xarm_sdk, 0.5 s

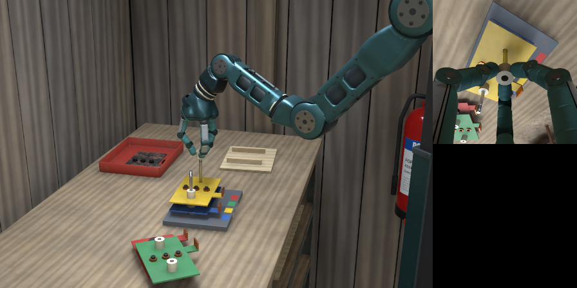R 328 -478 998, 0 0 -100, -74 68 -1, 17, tips 0 -17 152, 14 8 151, -15 8 151. Base. Camera 1003 844 1555, -45 -82 -34, -88 48 0
arm.set_servo_cartesian([328.2, -477.8, 998.3, -179.6, 0.0, -132.7])
arm.set_gripper_position(98)
arm.move_thumb(0.0, -17.2, 151.5)
arm.move_index(14.2, 8.2, 151.4)
arm.move_middle(-14.6, 8.4, 151.4)
base.move(0.0, 0.0, 0.0)

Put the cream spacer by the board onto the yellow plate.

arm.set_servo_cartesian([328.1, -477.8, 986.3, -179.7, 0.0, -132.2])
arm.set_gripper_position(12)
arm.move_thumb(0.0, -13.9, 150.2)
arm.move_index(7.9, 4.6, 148.1)
arm.move_middle(-8.3, 4.8, 148.1)
base.move(-0.3, 0.0, 0.0)
